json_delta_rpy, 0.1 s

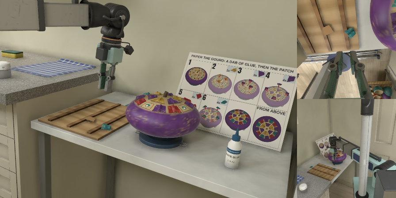R 565 420 966, -10 2 -99, 81 -58 -9, 16. Base. Camera 683 -514 1215, 3 96 -29, 100 -1 8

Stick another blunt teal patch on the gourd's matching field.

{"arm": {"position": {"x": -8.0, "y": 5.9, "z": -6.0}, "rotation": {"roll": -2.7, "pitch": -1.8, "yaw": 6.4}, "grip": 0.45}}
